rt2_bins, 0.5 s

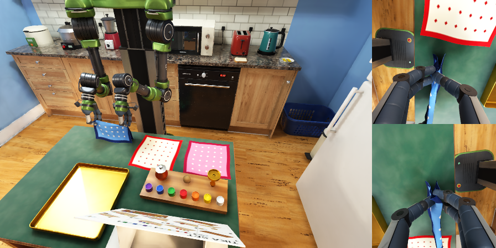R 439 -90 899, 0 0 -100, -100 3 0, 0, tips 0 -4 141, 12 7 144, -12 7 145. L 437 91 910, 0 0 -100, 100 0 0, 0, tips 0 4 141, 12 -6 144, -12 -8 144. Base. Camera 1140 531 1534, -77 -12 -63, -16 99 0

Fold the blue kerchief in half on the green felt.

0 147 128 123 128 128 128 255 128 128 128 128 128 128 128 128 128 148 128 122 128 128 128 255 128 128 128 128 128 128 128 128 128 128 128 128
